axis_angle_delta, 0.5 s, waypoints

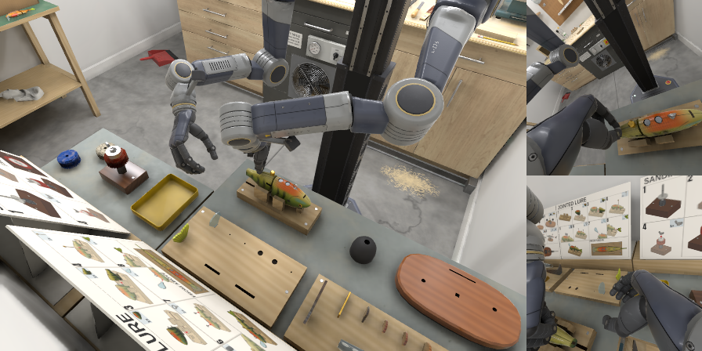R 482 -182 986, 0 75 -67, 100 0 0, 38, tips 15 20 124, 21 73 125, 4 73 125, -13 74 121, -28 76 110. L 413 -63 974, 6 2 -100, 96 28 7, 0, tips 15 -41 124, 16 -54 125, 6 -44 66, -10 -42 59, -22 -41 53. Base. Camera 878 237 1569, -56 -35 -75, -55 84 2

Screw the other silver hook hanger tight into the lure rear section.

right position: 0.0 0.1 0.0; gripper: 3.8; thumb: 0.0 0.0 0.0; middle: 0.0 0.0 0.0; ring: 0.0 -0.1 0.0; little: 0.0 0.0 0.0
left position: 0.1 0.0 0.3; rotation: 0.12 -0.13 0.98 53.0; gripper: 0.5; thumb: 0.0 0.9 0.0; index: -0.1 -0.7 0.0; middle: 0.0 0.1 0.5; ring: 0.0 0.0 0.3; little: 0.1 0.2 0.5
base: 0.0 0.0 0.0
